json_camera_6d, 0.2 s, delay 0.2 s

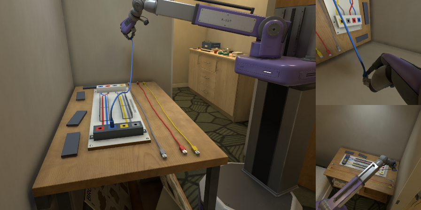R -166 -416 1292, 9 28 96, -88 48 -6, 0, tips 15 39 121, 16 62 122, 7 32 71, -8 29 64, -17 31 56. Base. Camera 349, 0 -94 -35
{"arm": {"position": [-0.166, -0.416, 1.292], "rotation": [0.473, 0.833, -0.288, -0.877, 0.478, -0.056], "gripper": 0.000, "thumb": [0.015, 0.039, 0.121], "index": [0.016, 0.062, 0.122], "middle": [0.007, 0.032, 0.071], "ring": [-0.008, 0.029, 0.064], "little": [-0.017, 0.031, 0.056]}, "base": [0.000, 0.000, 0.000]}

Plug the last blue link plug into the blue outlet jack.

{"arm": {"position": [-0.155, -0.418, 1.294], "rotation": [0.473, 0.833, -0.288, -0.877, 0.478, -0.056], "gripper": 0.000, "thumb": [0.017, 0.056, 0.114], "index": [0.019, 0.043, 0.116], "middle": [0.007, 0.032, 0.071], "ring": [-0.009, 0.029, 0.063], "little": [-0.017, 0.031, 0.057]}, "base": [0.009, -0.001, 0.000]}
